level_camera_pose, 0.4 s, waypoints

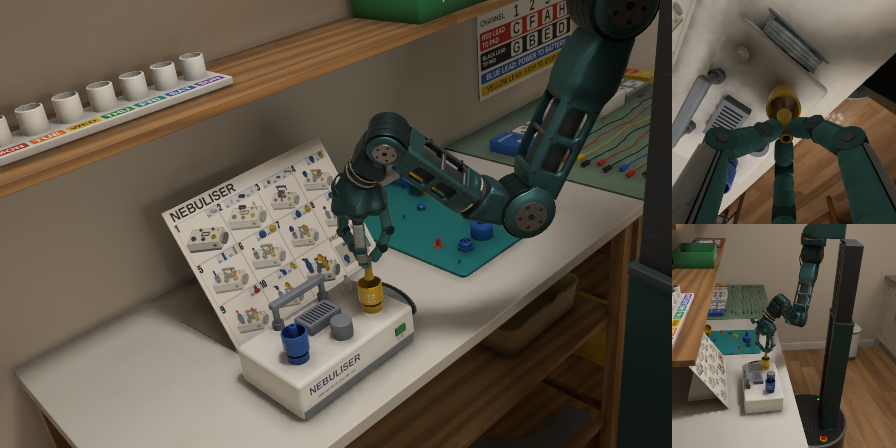R -29 639 1077, 0 100 0, 79 0 -62, 8, tips 0 -10 152, 12 7 152, -12 7 152. Base. Camera 827, -6 47 88, 99 13 0
R493660519500600500579500438008t500500500i500500500m500500500 B500500500

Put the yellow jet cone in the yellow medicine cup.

R492662520504600497579495438000t500507496i490494494m510494494
